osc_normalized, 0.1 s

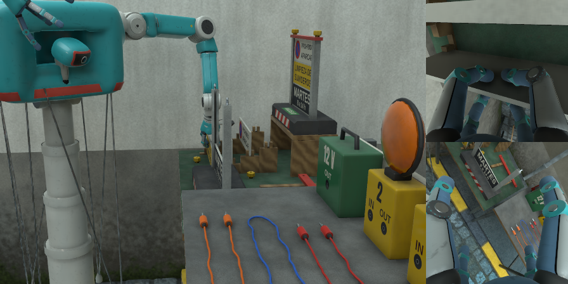R 340 -118 1296, 13 78 -61, 98 -19 -3, 126, tips 0 -73 123, 72 0 123, 0 72 123, -72 0 123. L 39 635 788, -31 21 -93, 94 20 -27, 18, tips 0 17 121, 15 0 120, 0 -14 120, -14 0 120. Base. Camera 1538 -579 1300, -75 61 -25, 64 77 0

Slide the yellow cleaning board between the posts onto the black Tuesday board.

[0.000, 0.000, 0.000, 0.000, 0.000, 0.000, -1.00, 0.000, 0.000, 0.000, 0.000, 0.000, 0.000, 0.000, 0.000, 0.000, 0.000, 0.000, 0.000, 0.001, 0.000, -0.014, 0.000, 0.000, 0.000, 0.78, 0.000, -0.036, -0.021, -0.049, 0.000, -0.024, 0.000, 0.050, -0.024, 0.051, 0.000, -0.024, 0.000, 0.000, 0.000]
